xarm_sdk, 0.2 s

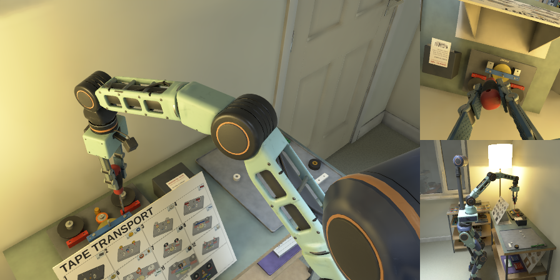R 617 167 263, 1 0 -100, -49 87 0, 31. Base. Camera -60 420 1056, 55 -46 -70, -65 -76 0
arm.set_servo_cartesian([617.5, 167.1, 262.5, 180.0, 0.5, -150.5])
arm.set_gripper_position(188)
base.move(0.0, 0.0, 0.0)

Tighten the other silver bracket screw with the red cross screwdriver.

arm.set_servo_cartesian([616.8, 168.3, 260.5, 180.1, 0.4, -150.5])
arm.set_gripper_position(135)
base.move(0.0, -0.1, 0.0)
